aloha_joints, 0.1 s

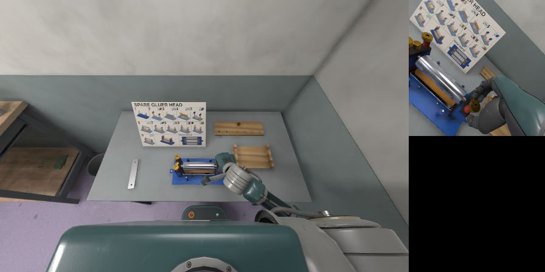R joints -8 39 -43 136 -6 -76 48, 316 -79 162, 0 -1 -100, 99 16 0, 33, tips 15 22 125, 24 70 125, 6 71 125, -10 41 62, -22 40 55. Torso joints 892. Base. Head 0 60. Camera 117 -5 797, 51 0 -86, 0 -100 0
[-0.144, 0.677, -0.756, 2.366, -0.113, -1.321, 0.841, 0.35, 0.015, 0.022, 0.125, 0.024, 0.070, 0.125, 0.006, 0.071, 0.125, -0.010, 0.041, 0.062, -0.022, 0.040, 0.055, 0.892, 0.000, 0.000, 0.000, -0.001, 1.040]

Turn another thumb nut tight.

[0.019, 0.910, -0.833, 2.330, 0.296, -0.992, 0.477, 0.36, 0.015, 0.022, 0.125, 0.024, 0.071, 0.125, 0.006, 0.071, 0.125, -0.010, 0.040, 0.065, -0.022, 0.040, 0.058, 0.892, 0.000, 0.000, 0.000, -0.002, 1.040]
